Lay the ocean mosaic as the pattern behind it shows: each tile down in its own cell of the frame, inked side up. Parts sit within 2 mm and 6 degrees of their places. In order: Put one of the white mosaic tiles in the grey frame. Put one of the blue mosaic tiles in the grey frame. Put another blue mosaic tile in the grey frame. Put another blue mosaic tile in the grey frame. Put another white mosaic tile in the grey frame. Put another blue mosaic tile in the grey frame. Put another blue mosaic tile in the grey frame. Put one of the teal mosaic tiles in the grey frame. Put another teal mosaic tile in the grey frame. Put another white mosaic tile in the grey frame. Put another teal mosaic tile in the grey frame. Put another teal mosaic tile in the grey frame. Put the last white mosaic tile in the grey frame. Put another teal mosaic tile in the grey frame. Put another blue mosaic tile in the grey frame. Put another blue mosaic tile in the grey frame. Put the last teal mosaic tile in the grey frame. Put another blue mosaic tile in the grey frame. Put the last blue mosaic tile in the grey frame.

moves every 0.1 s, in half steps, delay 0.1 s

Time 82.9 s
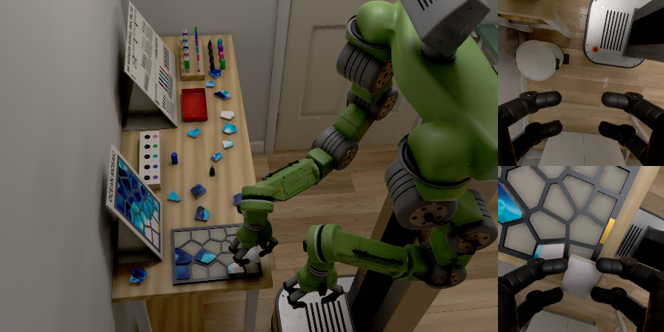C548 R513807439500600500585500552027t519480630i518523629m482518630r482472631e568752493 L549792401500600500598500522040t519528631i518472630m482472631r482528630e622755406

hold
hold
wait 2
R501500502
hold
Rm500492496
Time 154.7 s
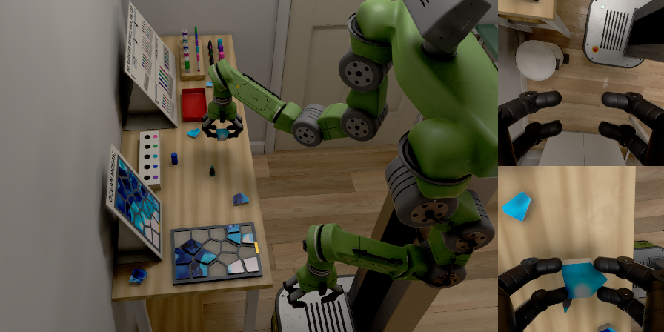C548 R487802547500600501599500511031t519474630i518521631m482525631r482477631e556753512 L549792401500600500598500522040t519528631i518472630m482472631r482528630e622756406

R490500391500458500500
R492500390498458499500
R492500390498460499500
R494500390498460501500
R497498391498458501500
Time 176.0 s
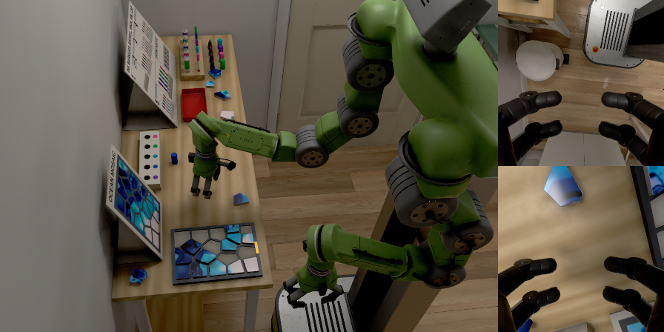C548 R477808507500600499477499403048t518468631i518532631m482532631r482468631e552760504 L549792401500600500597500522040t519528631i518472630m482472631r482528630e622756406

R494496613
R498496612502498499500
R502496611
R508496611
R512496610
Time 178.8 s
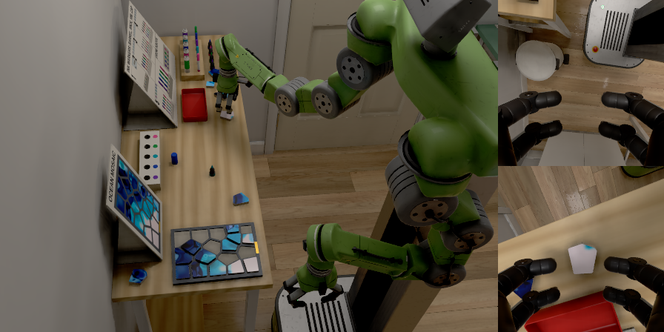C548 R491812597500600500480500402048t518468631i518532631m482532631r482468631e543748540 L549792401500600500597500522040t519528631i518472630m482472631r482528630e622756406

R499538498
R501536498
R501530498
R501518498
R502508499501498502500
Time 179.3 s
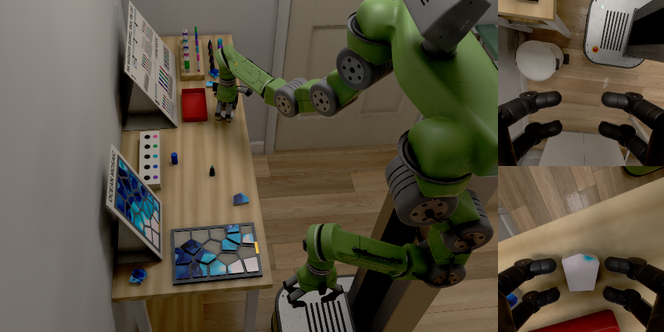C548 R490822597500600500480500402048t518468631i518532631m482532631r482468631e542749541 L549792401500600500597500522040t519528631i518472630m482472631r482528630e622756406

hold
R501500498
hold
Rt500502500i500498500m500497500r500502500
Rt500505500i500496500m500495500r500505500
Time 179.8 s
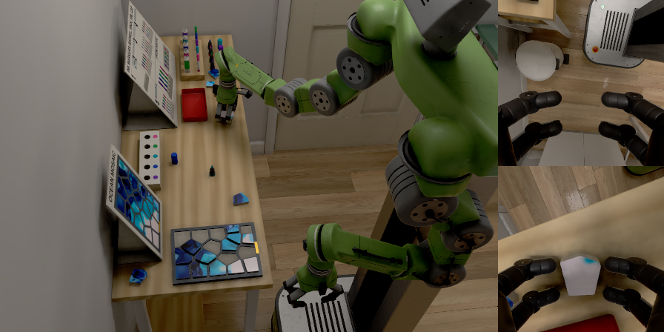C548 R490822597500600500481500402047t518468631i518531631m482531631r482468631e542749541 L549792401500600500597500522040t519528631i518472630m482472631r482528630e622756406

Rt500504500i500495500m500495500
Rt500506500i500495500m500495500r500505500
Ri500495500m500495500r500505500
Rt500499500i500499500m500495500r500505500
Rm500495500r500505500
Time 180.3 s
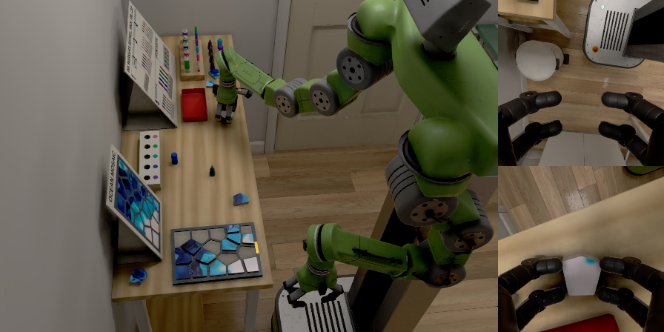C548 R490822597500600500481500402037t518474631i518527631m482523630r482476631e542749541 L549792401500600500598500522040t519528631i518472630m482472631r482528630e622756406

Ri500500499m500495500r500505500
Rm500495500r500501500
Rt500503499i500496498m500497498r500503498
Rt500505499i500493498m500495497r500506497
R502500499
hold
R504500499500502500500t500504499i500492498m500494498r500507498
Ri500491497m500493497r500508497
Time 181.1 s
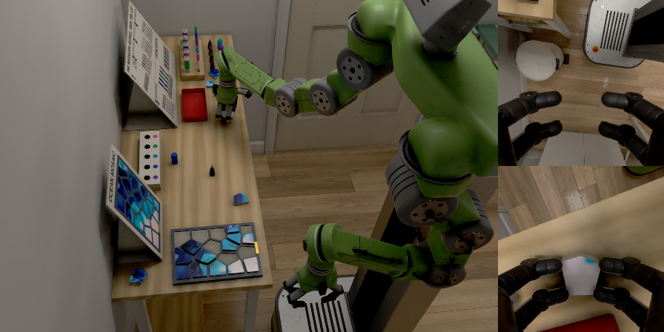C548 R490822597500600500480500402036t518474630i518526630m482521630r482478631e542749541 L549792401500600500597500522040t519528631i518472630m482472631r482528630e622756406

Rt500505498m500492496
Ri500489496m500491496r500509496
Rt500506498m500490496r500510496
hold
R501498498
R501494498
R502486499t500505498i500490496m500492496r500508496
R501472498500496500500t500504499i500492497m500494497r500507497
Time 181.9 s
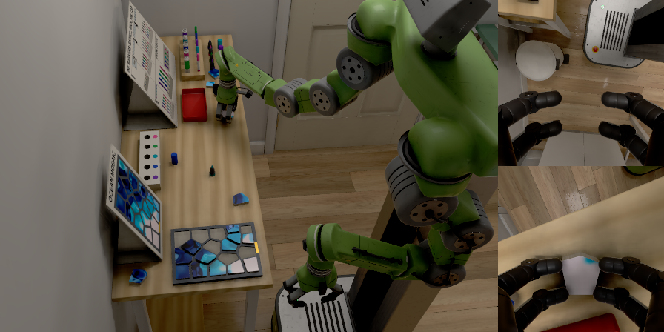C548 R490821597500600500480500402036t518474630i518526631m482521631r482478631e542749541 L549792401500600500598500522040t519528631i518472630m482472631r482528630e622756406

R499450490500482500500
R494434477500464500500t500504498m500493497r500508497
R487432452500448500500t500505498i500490496r500509496
R479438427500440500500m500491496
R476454407499436498500t500506497i500489495r500510495
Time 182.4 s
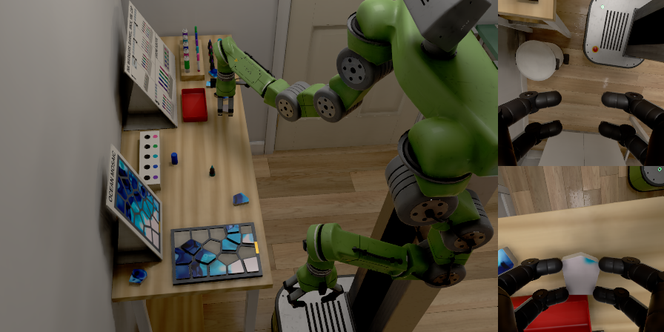C548 R488807588499600500514500401036t519474631i518526630m482520631r482478631e544750534 L549792401500600500597500522040t519528631i518472630m482472631r482528630e622756406

R473468397499434498500
R474482393499434498500
R476490391498436499500
R478496390498436499500
R480498392498434501500
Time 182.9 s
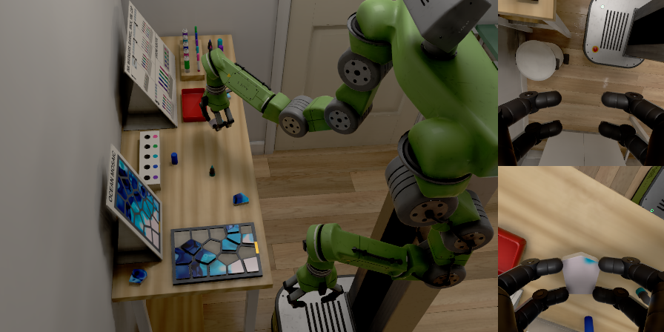C548 R481802560500600500567500425035t519475630i518526630m482520630r482478631e546752521 L549792401500600500598500522040t519528631i518472630m482472631r482528630e622756406

R484498391498434501500
R486498390498436501500
R490498391498436501500
R494498390498436501500
R497498391498436501500
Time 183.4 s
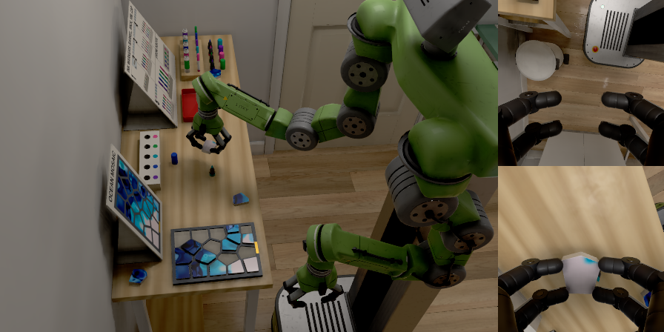C548 R477802532500600500597500476035t519475630i518526630m482520630r482478631e550753510 L549792401500600500598500522040t519528631i518472630m482472631r482528630e622756406

R499498391500436500500
R505500391500438500500
R509500392498438501500
R514498393498436499500
R519498392498436499500
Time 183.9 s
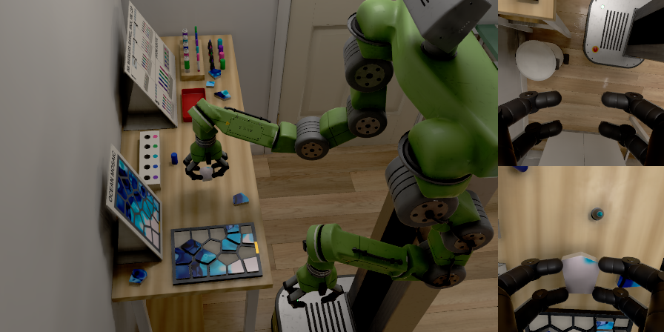C548 R478802503500600501594499534035t519474630i518526630m482520630r482478631e554753502 L549792401500600500598500522040t519528631i518472630m482472631r482528630e622756406

R526498394498436501500
R533500396498436501500
R540498399498436501500
R547498403498438501500
R556498407498438499500
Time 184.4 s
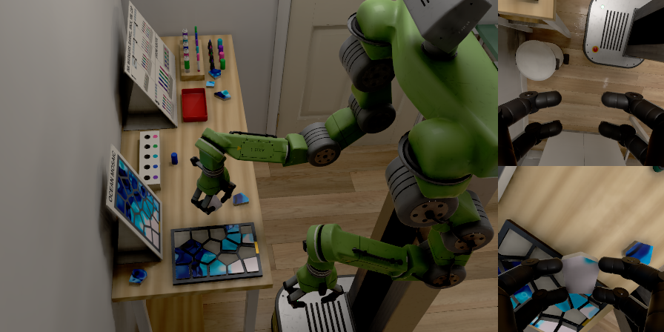C548 R487802475500600501559500581035t519474630i518526630m482520630r482478631e560753497 L549792401500600500597500522040t519528631i518472630m482472631r482528630e622756406

R564500411498436499500
R570502418498436501500
R574504425498438501500
R569508441498446499500
R557514456499456498500
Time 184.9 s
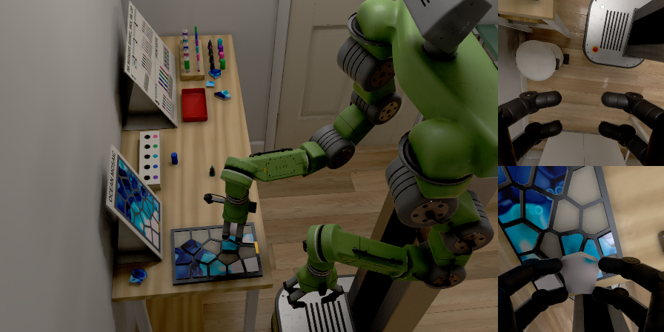C548 R505803455499600500507500600035t519474630i518526630m482520630r482478631e568753496 L549792401500600500597500522040t519528631i518472630m482472631r482528630e622756406

R539520473499470498500
R523522486498480499500
R509514496498490499500t500503499i500492497m500495499r500508497
R502504501
R501500502
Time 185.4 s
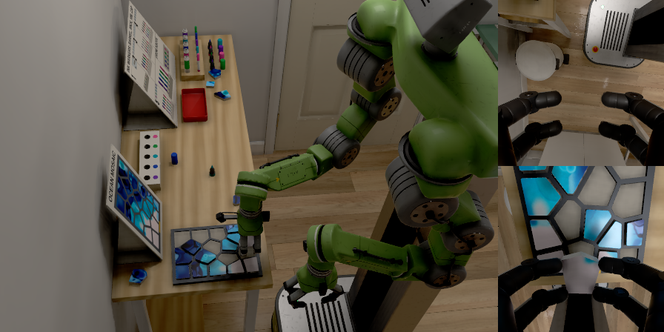C548 R510807451500600500490500599036t519474630i518526630m482520631r482478631e571754497 L549792401500600500597500522040t519528631i518472630m482472631r482528630e622756406

Rm500496498
hold
hold
R501500502
hold
R501500502
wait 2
R502514501500494500500
R502528501500490500500
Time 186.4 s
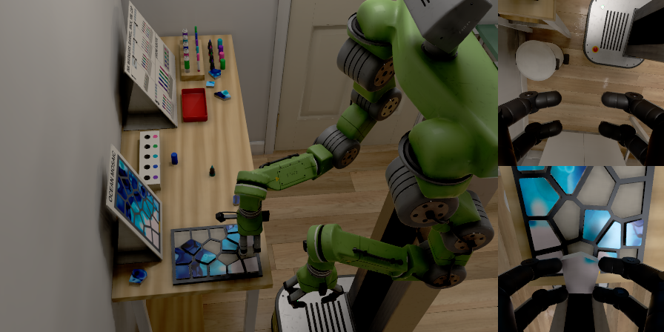C548 R510807451500600500490500599036t519474631i518526630m482520631r482478631e571755497 L549792401500600500597500522040t519528631i518472630m482472631r482528630e622756406

R502538501500492500500
R502540501501494502500
R502536501
R502528499t500505498i500490496m500494498r500509496
R502518499r500510495
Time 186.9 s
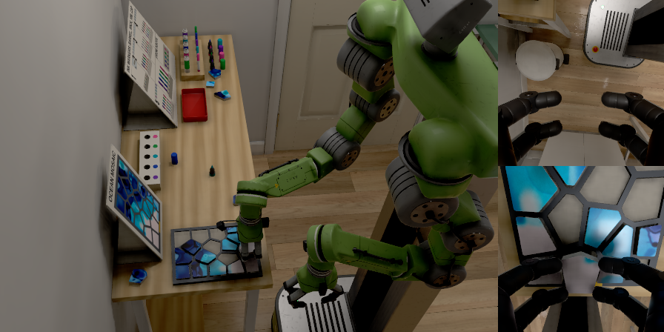C548 R511817451500600501484499599036t519474631i518526630m482520631r482478631e572757498 L549792401500600500598500522040t519528631i518472630m482472631r482528630e622756406

R501512502
R501508502
R500506500t500504498i500492497m500495498r500508497
Rt500501499i500497499m500498499r500503499
Rt500499500i500501500m500501500r500499500
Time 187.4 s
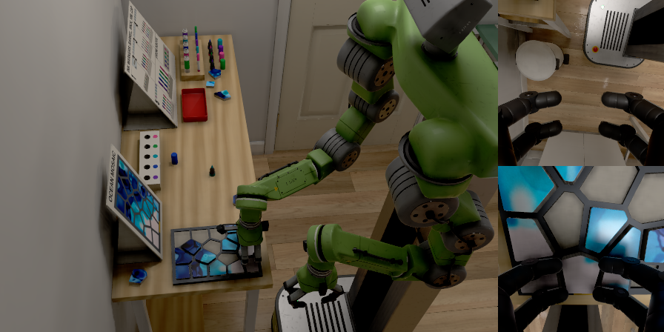C548 R510820451500600500484500599036t519474630i518526630m482520631r482478631e572758498 L550792401500600500598500522040t519528631i518472630m482472631r482528630e622756406

Rt500498500r500498500
Rt500497500i500502500m500502500r500497500
Rt500497500i500503500m500503500r500496500
Rt500495500i500506501m500508501r500492501
Ri500507501m500511501r500491501
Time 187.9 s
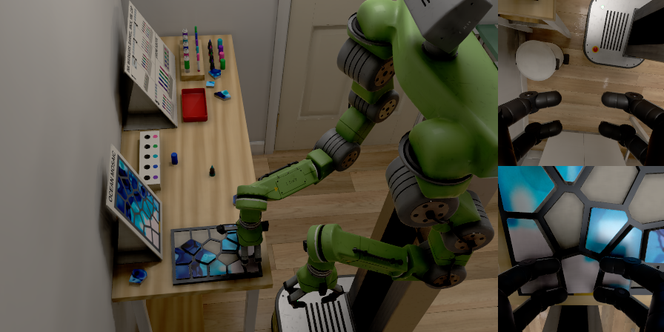C548 R510820451500600500484500599041t519471630i518528630m482522630r482476630e572758498 L549792401500600500598500522040t519528631i518472630m482472631r482528630e622756406

Ri500507501m500511501r500491501
Rt500501500m500509500
Rt500502500i500504501
R501496504
R503488503
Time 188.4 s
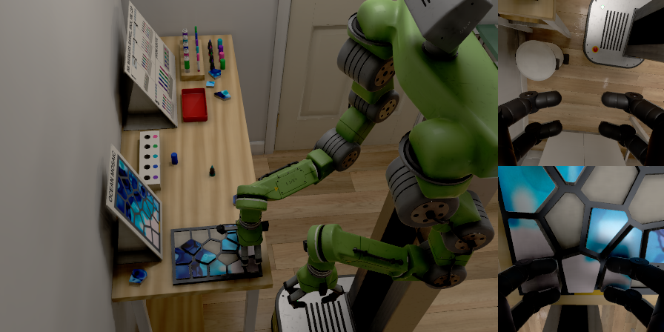C548 R510819451499600500484500599049t519469630i518534631m482534630r482468630e572758498 L550792401500600500597500522040t519528631i518472630m482472631r482528630e622756406

R500476500i500500501m500497500r500501500
R500468500i500496500m500496501r500503500
R502470501i500495499m500496500
R502474501
R500480500
